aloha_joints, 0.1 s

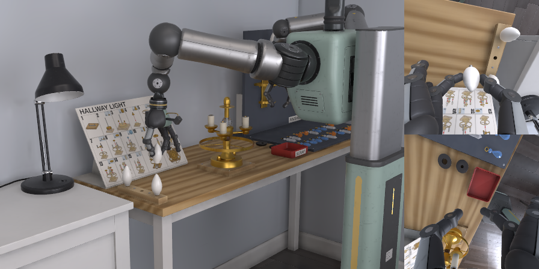R joints 127 55 -126 112 -79 17 -61, 481 -334 214, 0 -1 -100, -92 -39 1, 33, tips 0 -26 145, 23 103 129, 0 24 146, -23 100 132. L joints 111 50 -122 103 -76 7 54, 517 333 136, -1 7 -100, -6 100 7, 26, tips 0 22 144, 23 -84 142, 0 -22 146, -23 -84 142. Torso joints 696. Base. Camera -859 1639 630, 65 -73 -23, -75 -67 0
[1.946, 0.869, -2.121, 1.804, -1.323, 0.130, 0.943, 0.21, 0.000, 0.022, 0.144, 0.023, -0.084, 0.142, 0.000, -0.022, 0.146, -0.023, -0.084, 0.142, 2.222, 0.966, -2.201, 1.963, -1.375, 0.292, -1.060, 0.26, 0.000, -0.026, 0.145, 0.023, 0.103, 0.129, 0.000, 0.024, 0.146, -0.023, 0.100, 0.132, 0.696, 0.000, 0.000, 0.000]

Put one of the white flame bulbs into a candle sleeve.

[1.992, 0.710, -2.121, 1.788, -1.315, 0.234, 1.316, 0.09, 0.000, 0.013, 0.142, 0.023, -0.079, 0.145, 0.000, -0.008, 0.142, -0.023, -0.079, 0.145, 2.224, 0.968, -2.200, 1.966, -1.376, 0.293, -1.059, 0.26, 0.000, -0.026, 0.145, 0.023, 0.103, 0.129, 0.000, 0.025, 0.146, -0.023, 0.102, 0.129, 0.695, 0.000, 0.000, 0.000]
